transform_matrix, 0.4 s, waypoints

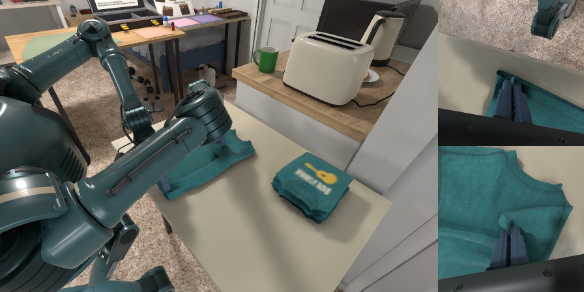R 561 -28 28, 21 -29 -93, 54 -76 36, 3. L 307 -69 23, -3 -50 -86, 5 86 -50, 2. Base. Camera 145 -469 553, 50 55 -67, 75 -66 3
right matrix: 0.817 0.537 0.209 0.561 0.576 -0.764 -0.289 -0.028 0.004 0.357 -0.934 0.028; gripper: 0.003
left matrix: -0.999 0.047 -0.026 0.307 0.054 0.862 -0.504 -0.069 -0.001 -0.504 -0.863 0.023; gripper: 0.002
base: 0.000 0.000 0.000

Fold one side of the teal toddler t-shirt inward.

right matrix: 0.818 0.539 0.202 0.562 0.576 -0.766 -0.285 -0.020 0.001 0.349 -0.937 0.027; gripper: 0.000
left matrix: -0.999 0.047 -0.025 0.307 0.054 0.862 -0.504 -0.063 -0.002 -0.505 -0.863 0.023; gripper: 0.001
